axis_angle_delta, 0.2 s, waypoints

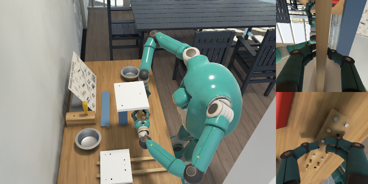R 336 -261 43, 0 0 -100, -87 -49 0, 16, tips 0 -17 129, 12 16 131, -12 16 131. L 397 14 233, 0 -100 1, 100 0 0, 11, tips 0 14 145, 12 -14 146, -12 -14 146. Base. Camera 561 966 1283, -11 -72 -68, -99 12 4

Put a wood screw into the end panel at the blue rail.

right position: 0.0 0.0 -0.1; rotation: 0.15 -0.16 -0.98 0.5; gripper: 1.8; thumb: 0.0 0.1 0.0; index: 0.0 0.1 0.0; middle: 0.0 0.0 -0.1
left position: 0.0 0.0 0.2; rotation: 0.26 0.40 -0.88 0.2; gripper: 0.0; thumb: 0.0 -3.3 -2.0; index: 0.0 3.2 -1.9; middle: 0.0 3.1 -1.8
base: 0.0 0.1 0.0
